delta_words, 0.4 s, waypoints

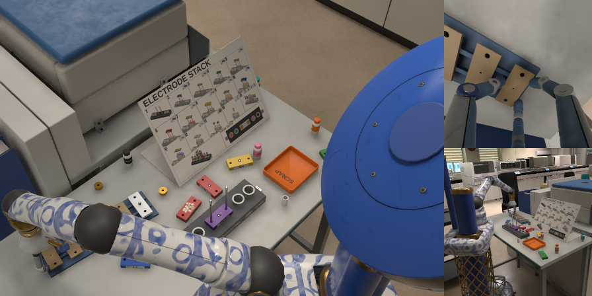R -472 1235 648, 0 100 0, -81 0 -59, 46, tips 0 -33 147, 25 16 147, -26 16 146. Base. Camera 2111, 0 77 64, 100 0 0

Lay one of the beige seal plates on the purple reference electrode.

R up 4 close 16t500506498i496495498m503497499 B500500500
